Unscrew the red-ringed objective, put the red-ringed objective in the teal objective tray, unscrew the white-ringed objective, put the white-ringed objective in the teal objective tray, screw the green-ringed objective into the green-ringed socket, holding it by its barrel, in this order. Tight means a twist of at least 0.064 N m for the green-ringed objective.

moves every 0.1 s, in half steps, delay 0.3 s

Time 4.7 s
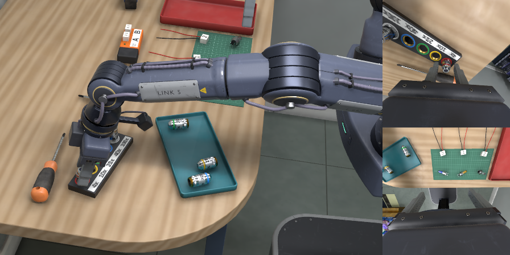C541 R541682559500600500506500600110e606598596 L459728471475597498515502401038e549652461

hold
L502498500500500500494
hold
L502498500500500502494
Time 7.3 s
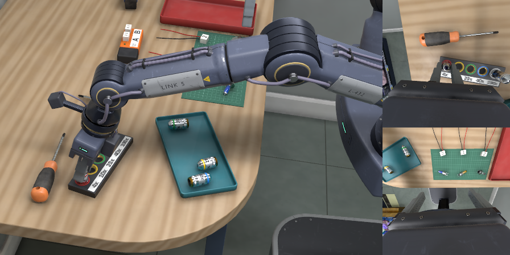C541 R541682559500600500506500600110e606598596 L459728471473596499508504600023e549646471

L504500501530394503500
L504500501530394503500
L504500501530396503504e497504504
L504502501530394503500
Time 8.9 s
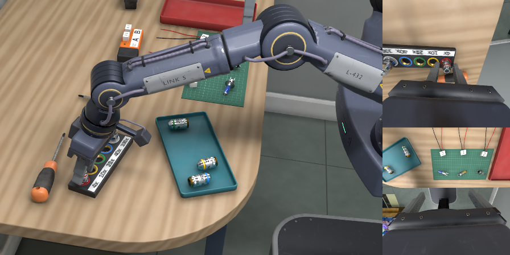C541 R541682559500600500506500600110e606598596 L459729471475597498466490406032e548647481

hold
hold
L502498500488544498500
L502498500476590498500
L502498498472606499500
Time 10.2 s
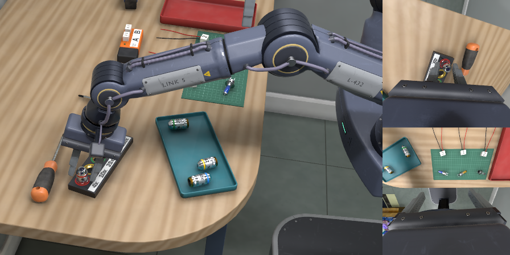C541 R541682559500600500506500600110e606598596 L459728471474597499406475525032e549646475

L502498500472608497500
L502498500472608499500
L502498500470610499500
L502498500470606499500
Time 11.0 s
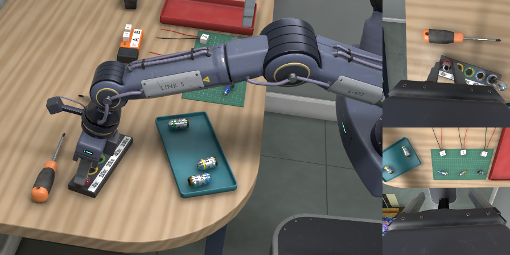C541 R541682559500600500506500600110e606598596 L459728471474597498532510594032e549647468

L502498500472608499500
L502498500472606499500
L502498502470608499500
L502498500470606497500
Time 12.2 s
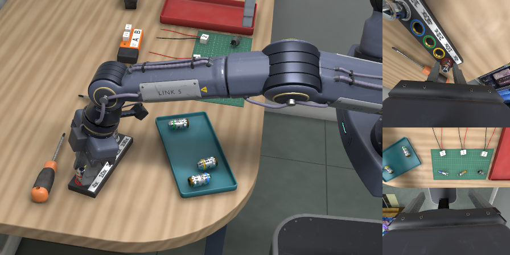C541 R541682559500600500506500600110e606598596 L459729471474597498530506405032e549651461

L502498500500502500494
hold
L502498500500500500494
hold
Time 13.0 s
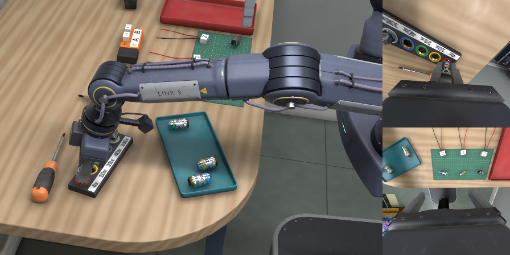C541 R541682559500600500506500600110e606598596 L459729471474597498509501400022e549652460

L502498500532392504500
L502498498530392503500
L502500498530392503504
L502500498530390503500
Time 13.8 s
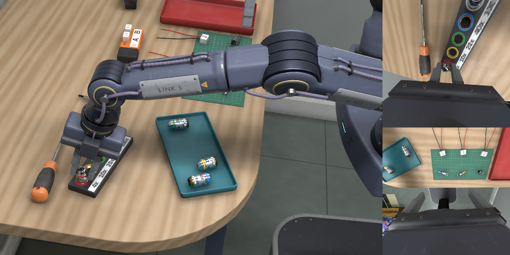C541 R541682559500600500506500600110e606598596 L459728471474597499596525511024e549649465

L504502499528392501500
L504502499528390501500e496504510
L504504499528390501500
L504504499528394501500
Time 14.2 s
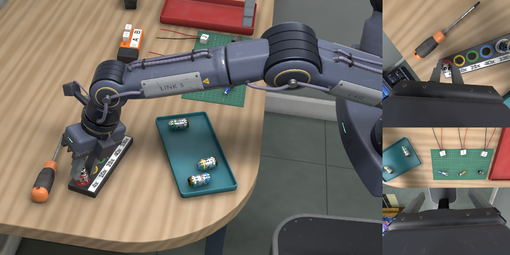C541 R541682559500600500506500600110e606598596 L459728471474596499557517580023e549647468

L504502501528394501504
L504502501528392501500
L504500501530390503500
L504500501530394503500
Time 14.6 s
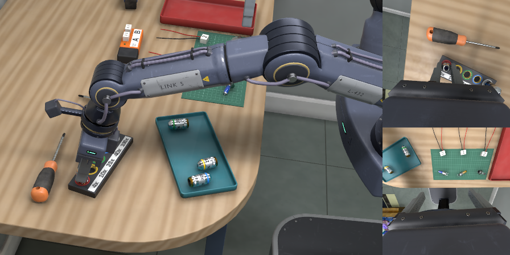C541 R541682559500600500506500600110e606598596 L459728471474597498481497598023e549647471

L504500501532392504500
L504500501532390504504
L504502501530390503500
L504502501530390503500
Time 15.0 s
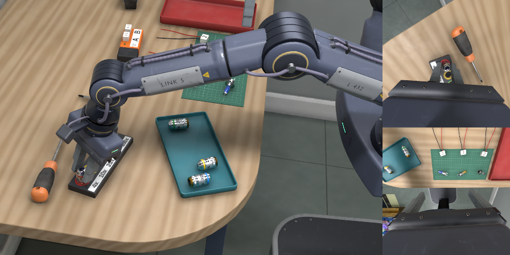C541 R541682559500600500506500600110e606598596 L459728471475597497417480552024e549647474

L504502501530394503500
L504502501530392503500
L504502501528390503500
L504502501528392503500
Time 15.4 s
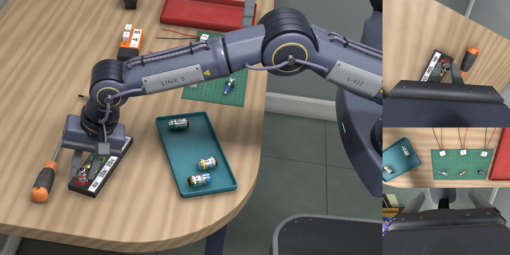C541 R541682559500600500506500600110e606598596 L459728471475597498407475472024e548646477

L504502501528398503510
L504504501518434501509
L502498500506474501500
L502498500502494500500
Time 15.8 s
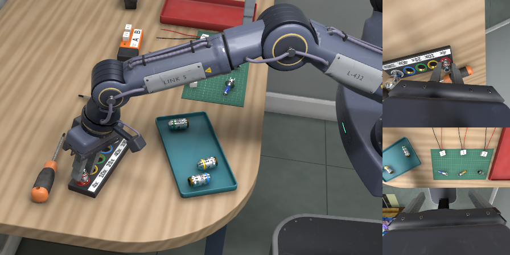C541 R541682559500600500506500600110e606598596 L459728471474597499457487411034e548646481

hold
L502498500500500500500
hold
hold
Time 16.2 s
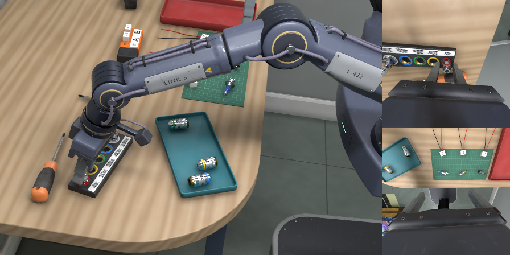C541 R541682559500600500506500600110e606598596 L459728471474597499468490406032e548647481

hold
L502498500488544500500
L502498500476590498500
L502498498472606499500
L502498498472608499500
L502498500470608499500
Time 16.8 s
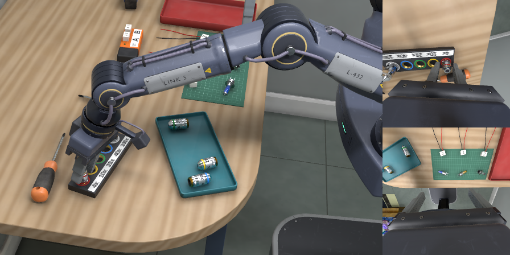C541 R541682559500600500506500600110e606598596 L459728471474597498449485416032e548647481

L504498501470606497500
L504498501472606497500
L502498500472608497500
L502498500472608499500
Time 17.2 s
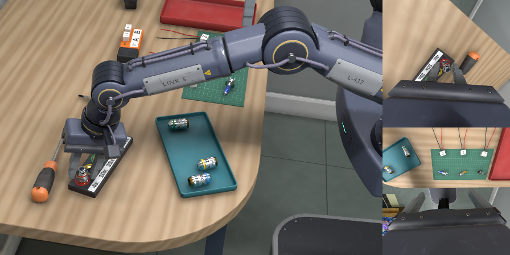C541 R541682559500600500506500600110e606598596 L459728471474597498405474483032e549646477

L502498500472608499500
L502498500470608499500
L502498500470608499500
L502498500472606497500
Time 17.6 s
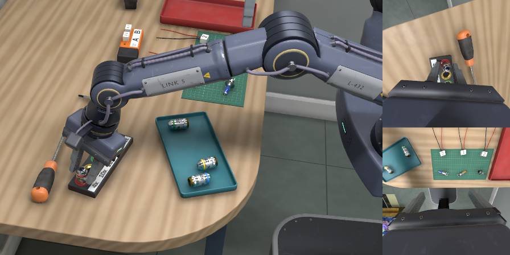C541 R541682559500600500506500600110e606598596 L459728471474597498423480561032e549646474

L502498500472608497500
L504500501472608499500
L504498501472606499500
L502496500470608499500
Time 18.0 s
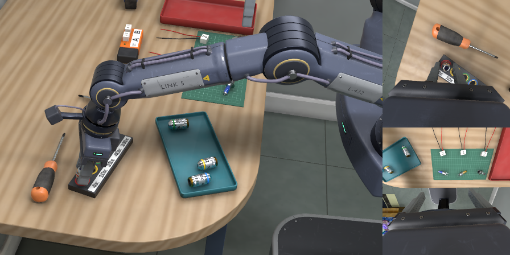C541 R541682559500600500506500600110e606598596 L459728471474597499503502600032e549647470

L502498500470606499500
L502500500472606497500
L502498500472604497500
L502498500470608499500
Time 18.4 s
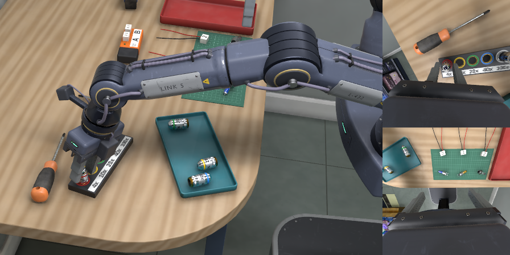C541 R541682559500600500506500600110e606598596 L459728471474596498566519572032e549647467

L504498501472608499500
L504498501472608499500
L502498500472606499500
L502498500470608499500
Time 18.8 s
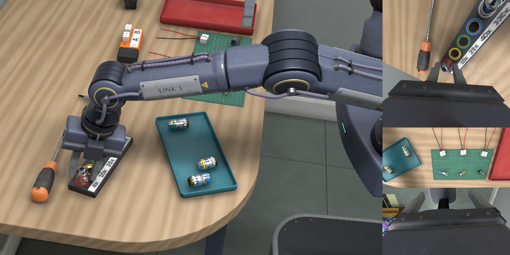C541 R541682559500600500506500600110e606598596 L459728471474597498597526498032e549649465

L502498500472606497500
L502498502472606497500
L502498500474600499494
L502498500482564499500
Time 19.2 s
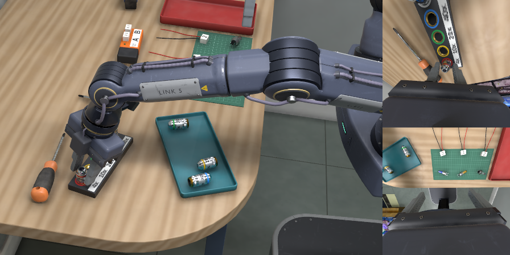C541 R541682559500600500506500600110e606598596 L459728471475597499557514419032e549651462

L502498500492528501500
L502498502498506500494
L504498501500500500494
L504498501500500500494
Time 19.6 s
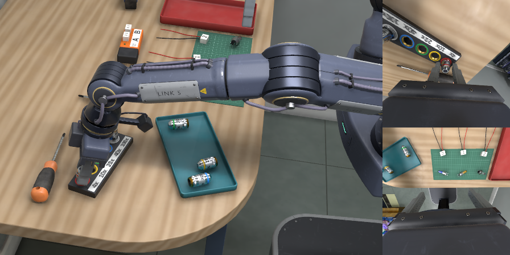C541 R541682559500600500506500600110e606598596 L459729471474597498511501401026e549652460

hold
hold
L502498500500500500494
hold
hold
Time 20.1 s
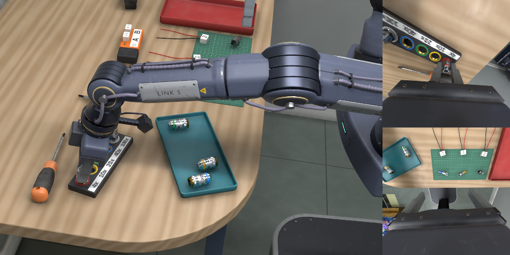C541 R541682559500600500506500600110e606598596 L459728471475597498510501401022e549652460

L504498501512454502500
L504498501524410502500
L502498500530392503500
L502498500532394504500
L502498500530394503504
L502500500530392503500
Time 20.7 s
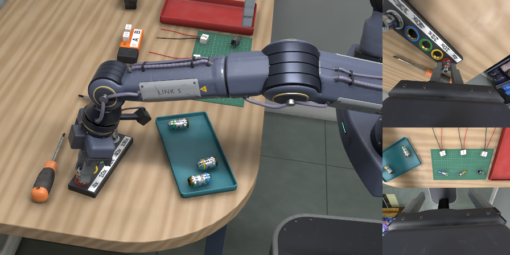C541 R541682559500600500506500600110e606598596 L459728471475597497551511414023e549650462

L502500500530394505500
L502500498530390505500e500498502
L502502498530394503500
L502502498530390503500
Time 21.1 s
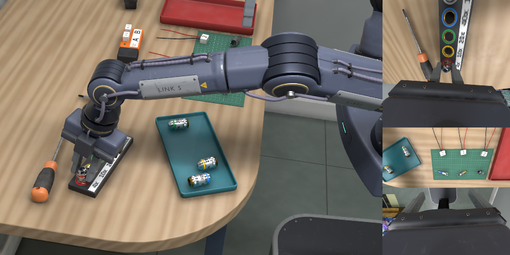C541 R541682559500600500506500600110e606598596 L459728471475597498595524481024e549649465

L504500499528392503504
L504500499528392503500
L504502499528394501500
L504502499528390501500
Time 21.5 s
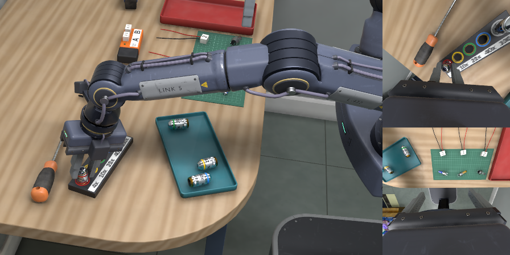C541 R541682559500600500506500600110e606598596 L459728471474597499577521560024e549648466

L504502501526392501504
L504500501528392501500
L504500501528394501500
L504500501530392503500
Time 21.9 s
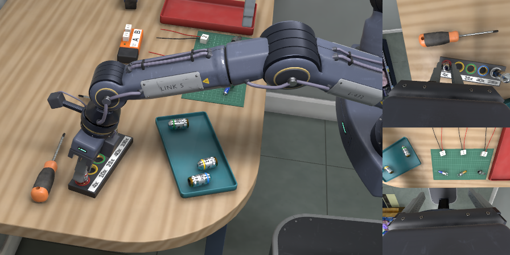C541 R541682559500600500506500600110e606598596 L459728471474597499509504600023e549647470

L504498501532392504500
L504498501532392504500
L502500500532390504500
L502502500530392503500
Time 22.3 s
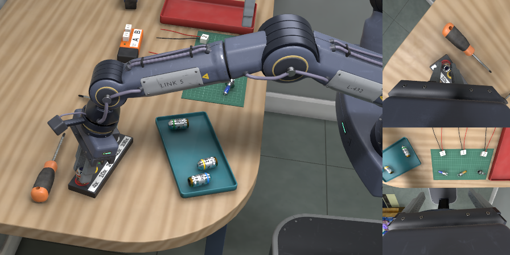C541 R541682559500600500506500600110e606598596 L459728471474597497436485575024e549647473

L502502500530390505504
L502502500530394505500
L504502501530392503500
L504500501528394503500
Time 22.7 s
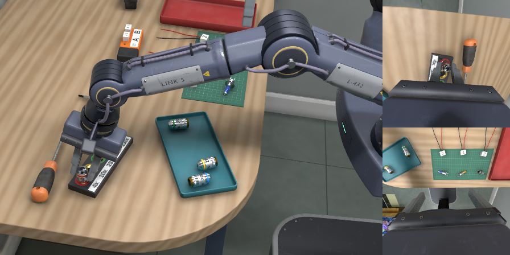C541 R541682559500600500506500600110e606598596 L459728471475597498404476511024e548647476

L504502501528392503500
L504502501526398503510
L504502501516434501509
L502498500506472501500
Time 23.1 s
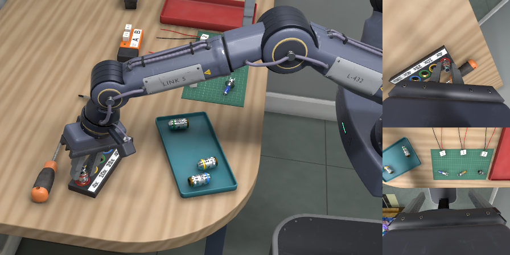C541 R541682559500600500506500600110e606598596 L459728471474597499434482427024e548646480

L502498500
hold
hold
hold
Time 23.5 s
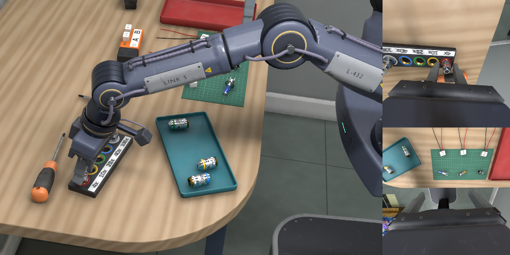C541 R541682559500600500506500600110e606598596 L459729471474597498469490405033e548647481

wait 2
L502498500490546498500
L502498500478590498500
L502498498472608499500
L502496500470606499500
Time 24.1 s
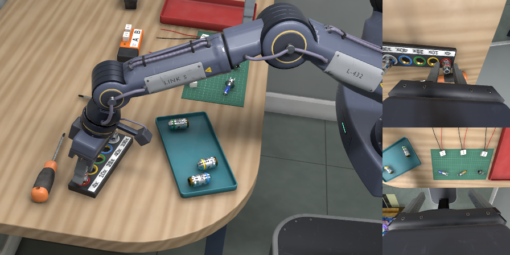C541 R541682559500600500506500600110e606598596 L459729471475597499458488410033e548647481

L502496500470606499500
L502498500472608497500
L504500499472608497500
L504500501472608499500
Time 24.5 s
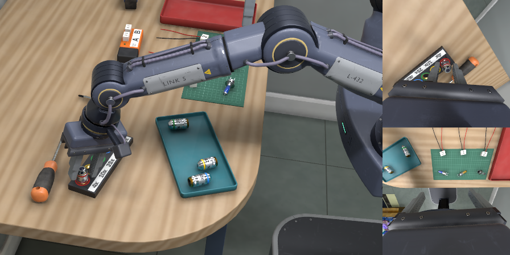C541 R541682559500600500506500600110e606598596 L459728471474597498407475472033e549646478

L502498500472608499500
L502498500470608497500
L502496500470606499500
L502498500472606499500
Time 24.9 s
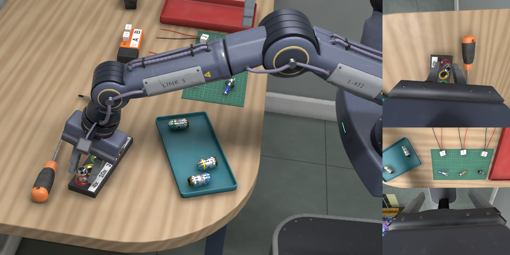C541 R541682559500600500506500600110e606598596 L459729471474597498413477543033e549646475

L502498500472608497500
L502498500470610497500
L502498500472606499500
L504498501472606499500
